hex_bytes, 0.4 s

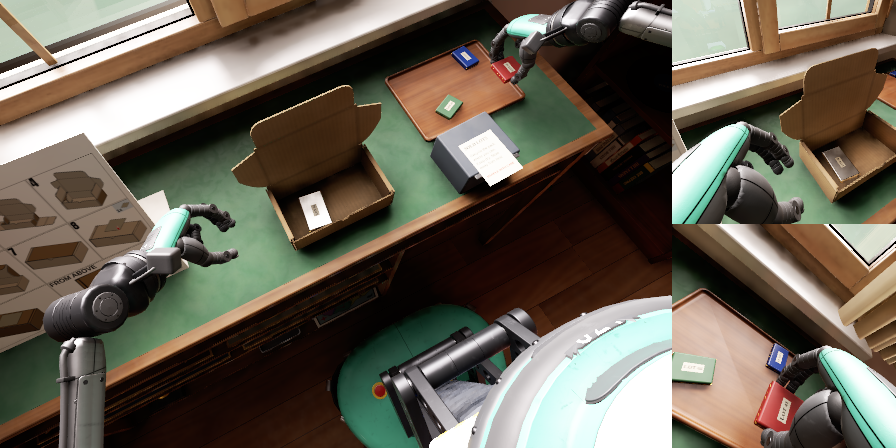R 328 609 580, 1 100 0, -43 0 90, 47, tips 16 15 124, 23 77 125, 6 77 125, -10 43 56, -22 42 51. L -194 531 185, 51 85 16, 29 0 -96, 33, tips 15 -22 124, 24 -71 125, 6 -71 125, -10 -40 66, -21 -40 59. Base. Camera 1476, -4 93 36, 100 5 0

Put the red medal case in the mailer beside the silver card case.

B765F56847F680445BAAE800800800800800800800800800800800800800800800800800800800800800A77800800800800800800800800800800800800800800800800800800
